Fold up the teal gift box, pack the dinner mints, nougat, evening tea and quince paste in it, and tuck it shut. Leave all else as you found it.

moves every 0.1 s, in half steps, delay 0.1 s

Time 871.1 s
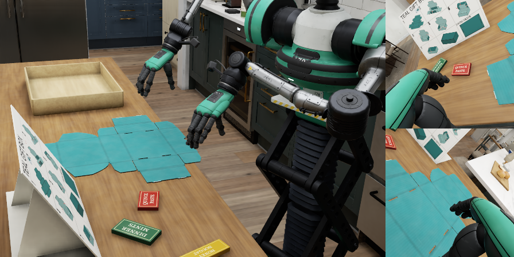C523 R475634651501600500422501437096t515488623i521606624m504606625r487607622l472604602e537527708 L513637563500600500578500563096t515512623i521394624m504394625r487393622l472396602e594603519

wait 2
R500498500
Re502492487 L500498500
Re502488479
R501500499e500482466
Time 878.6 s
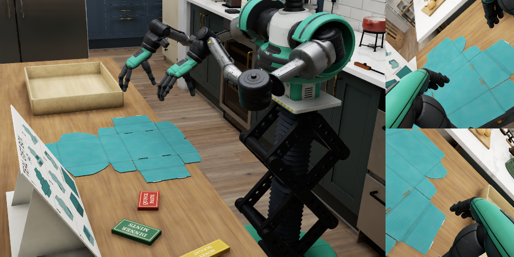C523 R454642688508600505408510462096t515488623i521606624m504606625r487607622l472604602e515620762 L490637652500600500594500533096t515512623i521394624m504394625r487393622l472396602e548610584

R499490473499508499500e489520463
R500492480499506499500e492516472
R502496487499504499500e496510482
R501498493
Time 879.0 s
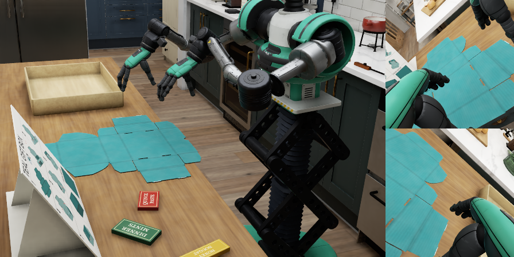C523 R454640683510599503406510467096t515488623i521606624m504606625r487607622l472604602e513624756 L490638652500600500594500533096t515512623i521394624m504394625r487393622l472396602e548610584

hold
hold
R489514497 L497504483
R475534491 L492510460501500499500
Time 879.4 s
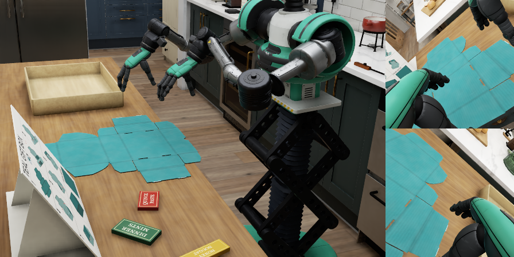C523 R453641682510599503406510467096t515488623i521606624m504606625r487607622l472604602e513624755 L490638651500600500594500533096t515512623i521394624m504394625r487393622l472396602e548610583

R461558485 L487518432
R451576481 L484524412501500496500
R453580484 L481526401501500496500
R466576488 L480528399501500496500
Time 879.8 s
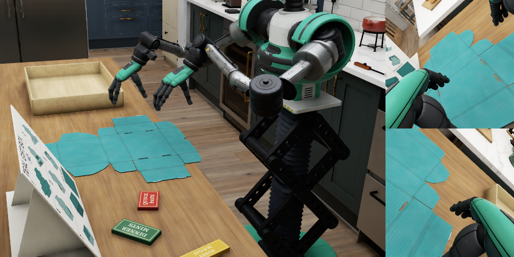C523 R444654679511599504406511466096t515488623i521606624m504606625r487607622l472604602e513626751 L487642637502600501594498533096t515512623i521394624m504394625r487393622l472396602e555611576

R480566494 L481526401e550492451
R493556499 L483526399500500497500e547490457
R497542500 L483526399501500496500e546492464
R499530499 L483528399501498496500
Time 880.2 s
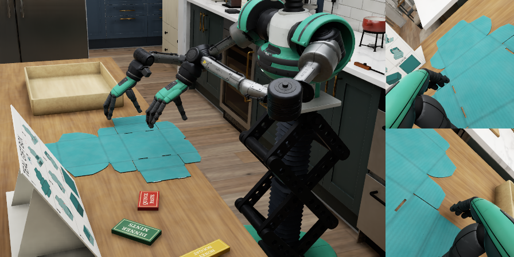C523 R440668678510599503406511467096t515488623i521606624m504606625r487607622l472604602e515631748 L482649612506600502594494533096t515512623i521394624m504394625r487393622l472396602e568610564

R500520500 L481528398500498497500
R501512501 L481528401501500496500
R500504500 L481528404
R500502500 L482530411501500499500
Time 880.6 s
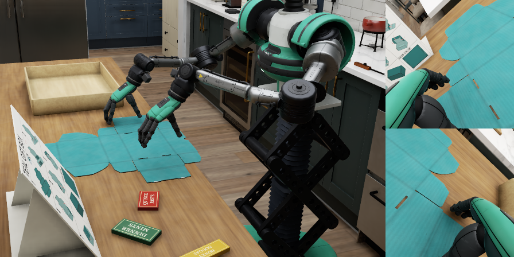C523 R440671678510599503406510467096t515488623i521606624m504606625r487607622l472604602e515631747 L478655591509600503594491533096t515512623i521394624m504394625r487393622l472396602e575609560

L487538432
L489544457
L493548482499500499500
L496546496e497508506
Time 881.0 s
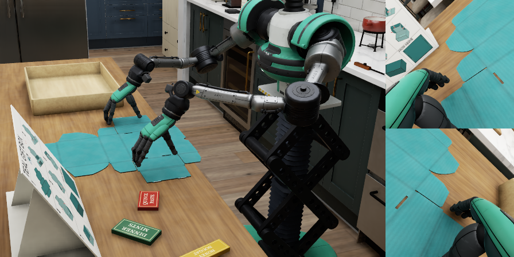C523 R440671678510599503406510467096t515488623i521606624m504606625r487607622l472604602e515631747 L476664580510599504594489533096t515512623i521394624m504394625r487393622l472396602e576611560

L499540501
L500528500
L500518500
L500510500
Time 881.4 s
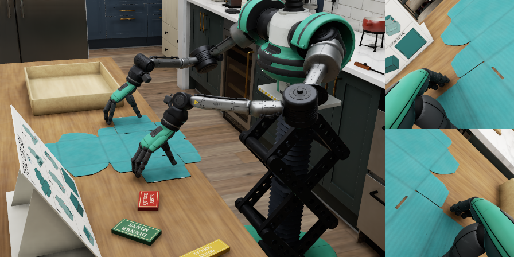C523 R440671678510599503406510467096t515488623i521606624m504606625r487607622l472604602e515631747 L476671580510599503594489533096t515512623i521394624m504394625r487393622l472396602e576613561

hold
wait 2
R500502500 L500504500
R500504500 L500506500
R500506500 L500508500
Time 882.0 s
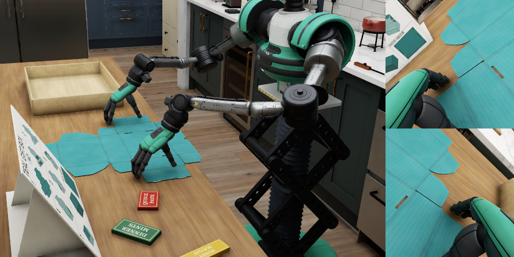C523 R440671678510599503406510467096t515488623i521606624m504607625r487607622l472604602e516631747 L476671580509600503594490533096t515512623i521394624m504394625r487393622l472396602e576613561

R500508500 L500510500
R500508500501500499500
hold
hold
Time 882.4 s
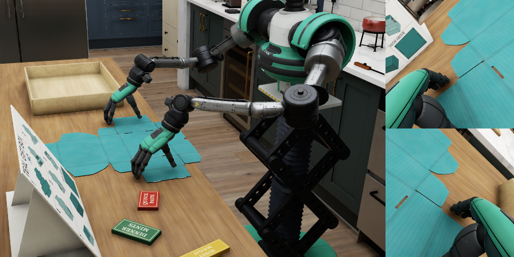C523 R440672678509600503406509467096t515488623i521606624m504607625r487607622l472604602e516632747 L475672580509600502594491533096t515512623i521394624m504394625r487393622l472396602e576613561

R503506503 L504506501
R508504506m500500501 L510504504
R520502509m500499501 L520502509m501500501
R531500512m500497501 L530498513
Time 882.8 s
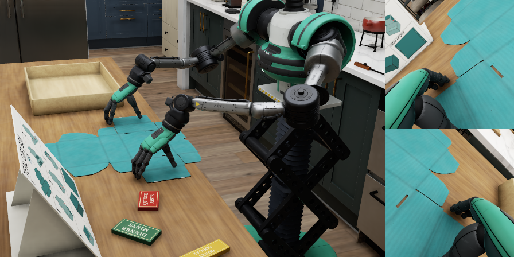C523 R441672679509600503406509466096t515488623i521606624m504609625r487607622l472604602e517632749 L477672580509600503594491533096t515512623i521394624m504391625r487393622l472396602e577613560

R541500516m500495501 L541498516m501504502
R548500517 L548498517m500504501
R551500517 L549500519501500499500m500504501
R547500516m500497501 L547500516m499503500
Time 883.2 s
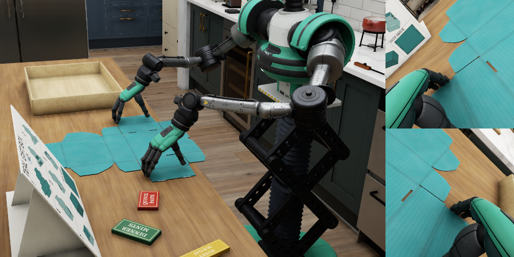C523 R450671682509600503406510467096t515488623i521606624m504607625r487607622l472604602e521633757 L485671584509600503594490533096t515512623i521394624m505393626r487393622l472396602e584613557

R541502516 L542500515
R537502514 L537502512
R525506512m500498500 L525506506
R513510510 L516508502
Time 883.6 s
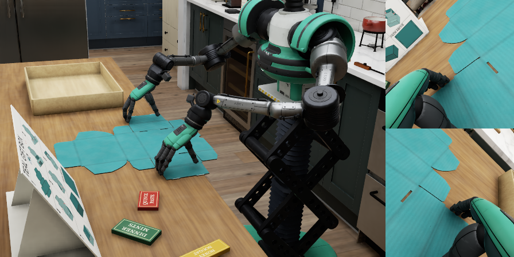C523 R459671685509600503406509467096t515488623i521606624m504607626r487607622l472604602e525632762 L494671587509600503594490533096t515512623i521394624m504394626r487393622l472396602e590612555

R504514507 L509512497m500501500
R500514506m499496501 L504514496
Rm498495501 L501512496m499503501
Lm499504501
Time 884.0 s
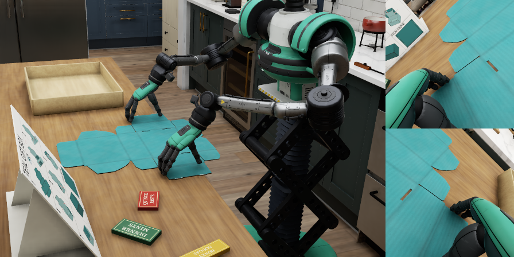C523 R460672686508600503406508466096t515488623i521606624m505608625r487607622l472604602e526632763 L495672587508600503594492533096t515512623i521393624m505392624r487393622l472396602e591612555

Rm498494501
Rm498494502 Lm498504502
Ri500499500 L500510500t500498501i500503501m499504501r500503500l500502501
R493502501503494494500 L497502511t500492501i500509501m499502501r500508500l500506503
R486488500504486493500m498494502 L491492528501498493500t500488501i500512501r500512500l500508504e473500507
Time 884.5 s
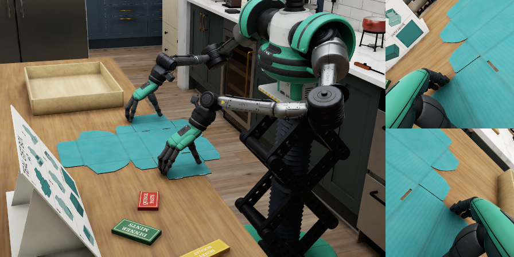C523 R459672686508600503407508464096t515488623i521606624m504606625r487607622l472604602e526632763 L495672587508600503594492533096t515510624i521397625m504393625r488397622l472399604e590612555

R475466494504476493500 L480474554t500487501i500513501r500512500e455500514
R466444491503466494500m500501500 L472456572503500494500i500513500r500512500l501505502
R463440488501460496500m501504499 L477452582503500497500i500512500r500512500l501507503
R466446486500458497500 L485458585501500501500t500497498i500511500r500512500l500512503
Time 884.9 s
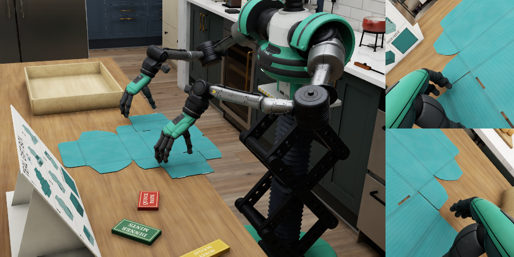C523 R453662684510599508418513444096t515488623i521605624m503604626r487607622l472604602e519628760 L490664601511599504593488534077t515496625i521415625m504395625r488414622l473407608e580613559

R470458481500460497500 L501472589501500510500t500492499i500511500r500512500l500515502
R473470479500460500500 L513482593501500516500t500490500i500505500r500505500l500512500
R476478476500458500500 L523490595500500520500t500489500i500504500r500504500l500502499e479520521
R476482476500458500500 L526492598501500521500t500497500i500503500m500502500r500492500l500492500
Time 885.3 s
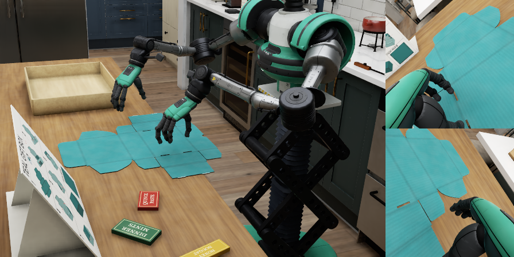C523 R447656680509599511437514424096t515488623i521605624m504606626r487607622l472604602e514625755 L491660619503600505594496534064t515488624i521424625m504395625r488423622l473422609e575616563

R476484476500460500500 L527494596501500521500t501488498i500509498m500507500r500493500l500493500
R476484476500460500500 L529496592500500523500t500498500i500501500m500504500r500503500l500504500
R478484474500460500500 L536502580498502530500t500498500i500498500m500507500r500505500l500504500
R479486476499462501500 L545508565497502537500i500496501m500511500r500505500l500504500e505530520
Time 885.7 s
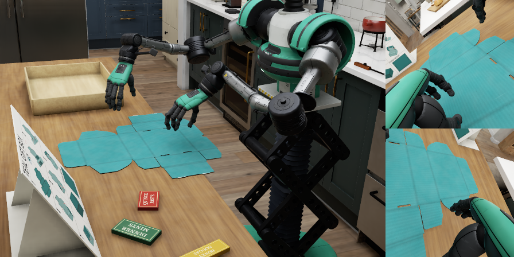C523 R441652675505599514467515407096t515488623i521605624m504606626r487607622l472604602e506620744 L497659641482598504593516533051t516481624i521428625m504401625r488423622l472420609e570624571

R485488481499470501500 L553512546495502544500m500512500r500502500l500503500e518528510
R490490487500480500500 L559516535494504548500m500512500r500502500
R496496493500490500500 L561526527491506551500m500512500
L556536523488506551500m500512500
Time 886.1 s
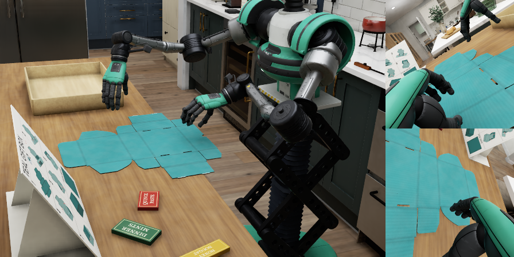C523 R439650671503599514483514403096t515488623i521605624m504606626r487607622l472604602e503617738 L508662649449586500582549529044t516481624i521426625m504417626r488425622l472423609e575631573

L548556512485508548500t500491499i500505499m500501499e528530512
L541572505484508544500t501478495i500511498m500501499e521524513
L530568499486508534500t500501500i500499500m500501500
L517548497488506525500t499505502i500499501r500503500l500502500
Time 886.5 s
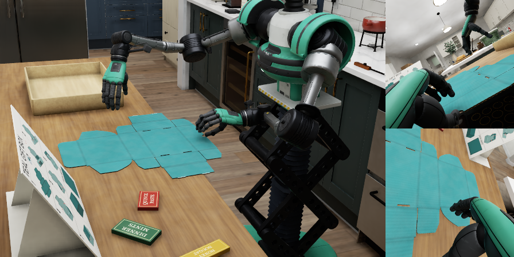C523 R439650671502599514483514402096t515488623i521605624m504606626r487607622l472604602e503617738 L516674651424565496563575519025t516467622i521433624m504422625r488425622l472423609e580637576

R500500500 L503526494493502515500t499505502i500501501m500507500r500506500l500504500
L489508494497500508500m500511500l500504500
L477500491497500508500t500496500i500502500m500501500r500505500l500506500
L470498490496500513500t501485496i500507498m500501499
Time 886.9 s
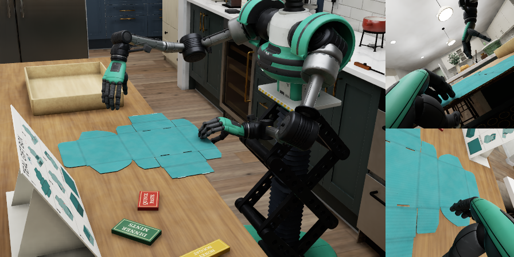C523 R439650671503599514483514403096t515488623i521605624m504606626r487607622l472604602e503617738 L514677649418557494556582515026t515473624i521433625m504430625r488431622l472428610e580638577

L468498487496500516500t500500501i500501500m500503500
L468500487496500516500t500496499i500504499m500504500e483496505
L475500491497500511500t499507502i500497501m500500501
L483498494499500507500t500502501i500500501m500504501r500503500l500503500
